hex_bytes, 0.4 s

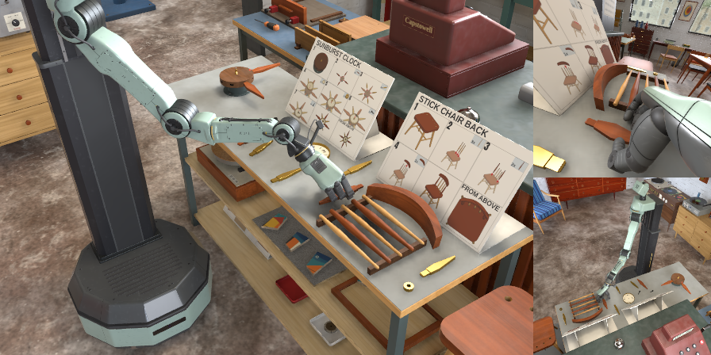R 175 1089 1371, 37 91 20, 50 -1 -87, 24, tips 22 26 129, 23 86 130, 8 52 89, -13 48 79. Base. Camera 1105, -3 60 80, 100 5 0

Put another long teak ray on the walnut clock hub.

7D67FB8FD800800800CBC800800800800800800800800800800800800800800800
